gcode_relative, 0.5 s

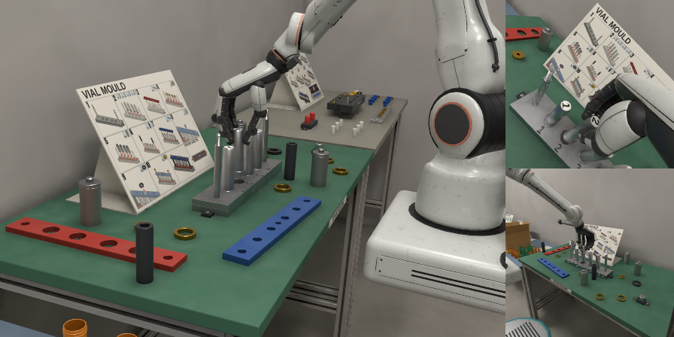R 591 -187 146, 1 -1 -100, 95 32 1, 17, tips 22 49 175, 31 87 178, 5 88 178, -18 83 173, -39 86 155. Base. Camera 31 1015 480, 38 -88 -30, -91 -41 5

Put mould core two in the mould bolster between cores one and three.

G91 G1 X-2.7 Y1.6 Z-4.9 A0.3 B-0.4 C0.3 S2.4
